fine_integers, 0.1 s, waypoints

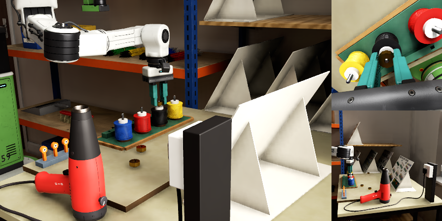R 722 172 113, 0 0 -100, -39 -92 0, 26. Base. Camera 1597 -908 484, -59 76 -28, 79 61 -3
72227,17222,11268,-30773,6167,-62,2631,0,0,0

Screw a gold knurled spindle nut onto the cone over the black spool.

72161,17159,11212,-24695,19334,53,0,-7,-4,0
